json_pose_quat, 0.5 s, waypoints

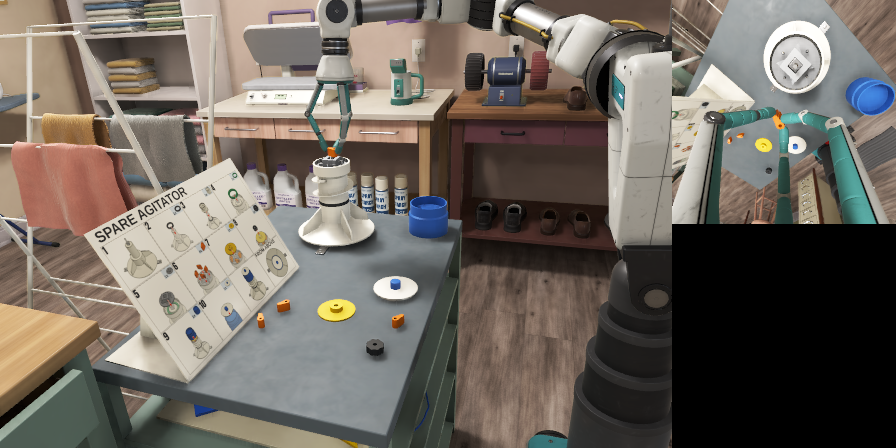R 616 -270 255, 3 11 -99, -99 -16 -5, 14, tips 0 -20 199, 1 1 197, -17 10 200. Base. Camera 214 843 586, 32 -86 -41, -95 -32 -7
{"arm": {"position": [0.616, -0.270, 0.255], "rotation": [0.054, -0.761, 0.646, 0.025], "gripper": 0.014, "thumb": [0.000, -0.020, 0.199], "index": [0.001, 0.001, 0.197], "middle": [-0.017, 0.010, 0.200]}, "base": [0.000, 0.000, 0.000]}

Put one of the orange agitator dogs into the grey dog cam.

{"arm": {"position": [0.652, -0.366, 0.269], "rotation": [0.054, -0.769, 0.636, 0.026], "gripper": 0.000, "thumb": [0.000, -0.015, 0.198], "index": [-0.001, 0.000, 0.197], "middle": [-0.010, 0.002, 0.197]}}
